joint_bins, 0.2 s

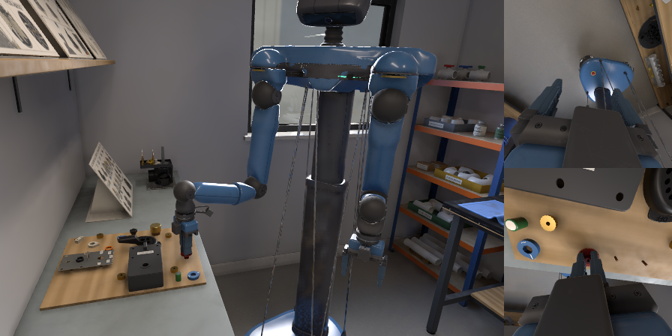R joints 23 0 106 0 -106 2, 406 -353 903, 0 0 -100, -42 -91 0, 12. L joints 5 -20 131 0 -111 -5, 300 234 940, 0 0 -100, 0 -100 0, 94. Torso joints 774. Base. Camera 1229 308 1541, -85 -43 -30, -46 89 4

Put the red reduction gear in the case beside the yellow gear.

127 127 154 126 114 128 1 128 128 128 128 128 128 255 128 128 128 128
